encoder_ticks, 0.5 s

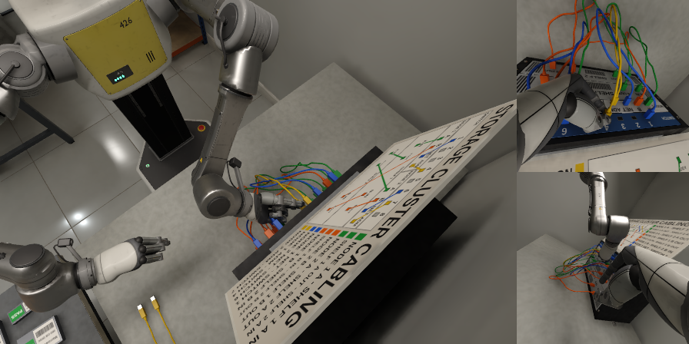R joints 53 80 -52 107 147 -38 -63, 599 -241 239, 13 50 -85, 30 80 52, 8, tips 16 34 134, 17 68 135, 7 47 80, -11 43 71. L joints 109 18 -119 84 77 -81 -40, 751 90 260, 64 76 -6, 1 7 100, 0, tips 17 -41 134, 18 -62 137, 7 -49 68, -11 -47 60. Torso joints 694. Base. Camera 828 -102 941, -29 24 -93, 65 76 -1
2646,2962,1454,3267,3716,1616,1337,8,16,34,134,17,68,135,7,47,80,-11,43,71,3291,2258,696,3007,2927,1130,1595,0,17,-41,134,18,-62,137,7,-49,68,-11,-47,60,694,0,0,2048

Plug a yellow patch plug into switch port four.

2646,2959,1453,3263,3715,1614,1337,8,16,34,134,17,69,136,7,48,80,-11,44,70,3286,2252,697,2980,2929,1130,1582,0,22,-77,116,26,-20,115,7,-49,68,-11,-47,60,694,0,0,2048
